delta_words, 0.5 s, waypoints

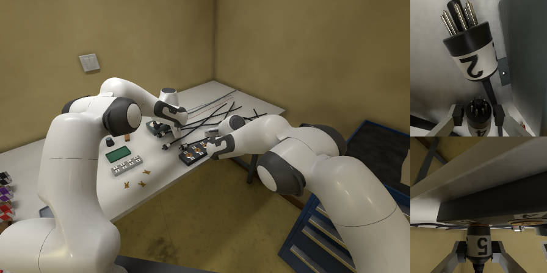R 87 627 848, -16 69 70, -98 0 -22, 31. L -185 667 918, -2 99 16, -38 -15 91, 40. Camera 1528, 0 61 79, 100 0 0

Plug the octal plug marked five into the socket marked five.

R up 1 near 1 tipaway 0 open 15 L down 1 close 39
